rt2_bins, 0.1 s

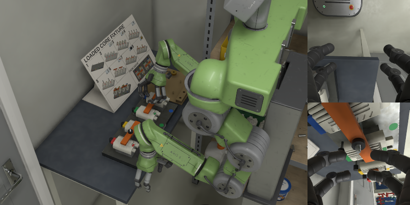R 464 -160 113, 16 44 -88, -94 35 0, 34, tips 19 -25 130, 18 25 131, -18 21 131, -18 -21 131. L 276 197 103, -1 0 -100, 0 100 0, 80, tips 19 48 146, 18 -48 146, -18 -48 146, -18 48 147. Base. Camera -150 957 1355, 33 -63 -70, -89 -45 -2

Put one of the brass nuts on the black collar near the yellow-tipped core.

0 128 128 128 128 128 128 195 128 128 128 128 128 128 128 128 128 128 128 128 128 128 128 128 128 128 93 128 128 128 128 128 128 128 128 128 128 128 128 128 128 128
